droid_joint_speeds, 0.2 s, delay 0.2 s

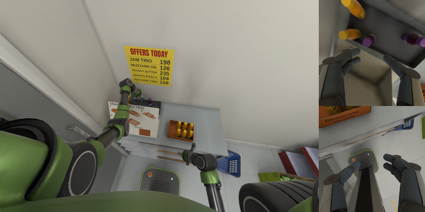R joints -12 -40 137 27 -74 110, 264 -158 161, 15 -15 -98, -25 -96 11, 53, tips 0 -36 145, 12 34 147, -12 34 147. L joints 13 32 64 31 -88 99, 670 317 168, 0 14 -99, 37 -92 -13, 53, tips 0 36 145, 12 -35 147, -12 -34 147. Torso joints 812. Base. Camera 105 12 948, 57 9 -82, 16 -99 0

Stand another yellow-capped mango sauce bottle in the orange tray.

[0.01, 0.00, 0.00, 0.00, 0.00, -0.01, 0.57, 0.000, 0.000, 0.000, 0.000, 0.000, 0.000, 0.000, 0.000, 0.000, 0.20, 0.15, -0.28, -0.01, -0.01, -0.28, 0.58, 0.000, 0.000, 0.000, 0.000, 0.000, 0.000, 0.000, 0.000, 0.000, 0.000, 0.000, 0.000, 0.00]
